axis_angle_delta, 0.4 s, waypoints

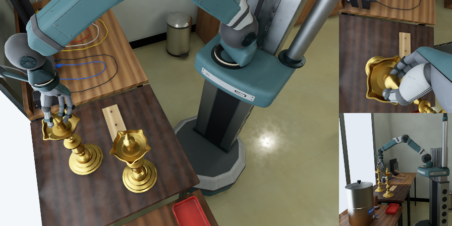R 610 -256 295, 56 23 -80, -74 -30 -60, 31, tips 15 25 124, 21 70 125, 4 72 125. Base. Camera 670 218 855, -43 -35 -83, -64 77 1

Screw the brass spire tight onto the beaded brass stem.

position: 0.0 -0.2 0.0; rotation: 0.00 0.00 1.00 10.0; gripper: 2.8; thumb: 0.0 -0.3 0.1; index: 0.0 -0.7 0.1; middle: 0.0 -0.8 0.1
base: 0.0 0.0 0.0
